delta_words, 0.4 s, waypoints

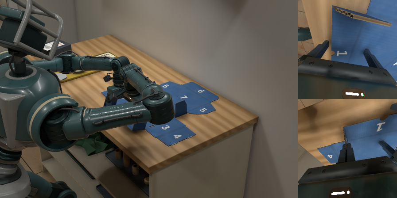R -32 896 1428, 18 98 12, -57 0 82, 2. L -111 945 1542, 2 99 -15, 83 6 56, 109. Base. Camera 964, 0 50 87, 100 0 0

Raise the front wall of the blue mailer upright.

R right 26 down 3 away 18 tipnear 9 tipleft 13 close 2 L left 1 down 8 near 1 tipnear 1 tipleft 2 open 1 B500500500
